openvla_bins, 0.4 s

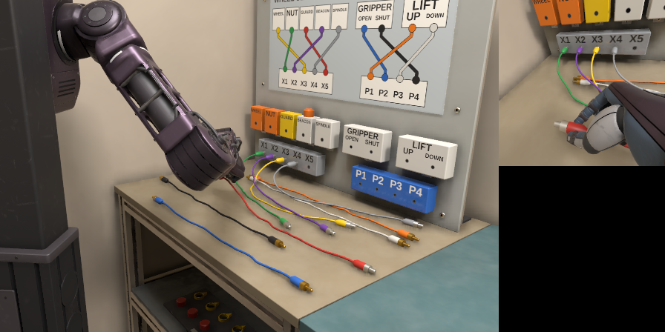R -78 25 1175, -49 53 69, 80 -4 60, 4, tips 13 27 105, 14 49 106, 5 38 53, -8 35 48, -18 35 43. Base. Camera 408, 1 -96 -28

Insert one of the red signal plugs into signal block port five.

206 102 119 114 166 208 0 129 136 123 130 120 123 128 128 128 128 129 127 128 128 128 128 128 128
